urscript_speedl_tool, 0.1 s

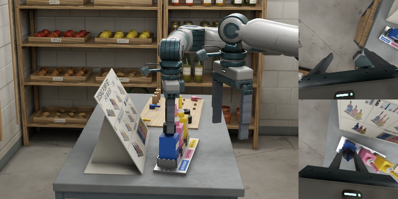R 70 536 1561, 0 100 0, -5 0 100, 42. L 214 425 1249, 0 100 0, -36 0 93, 128. Base. Camera 679, 0 27 96, 100 0 0

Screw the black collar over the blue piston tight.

speedl(in_tool([0.000, 0.000, 0.000, 0.00, 0.00, 2.05]), a=5) # right
rq_move(191) # right
speedl(in_tool([0.000, 0.000, 0.000, 0.00, 0.00, 0.00]), a=5) # left
rq_move(0) # left
set_base([0.000, 0.000, 0.00])
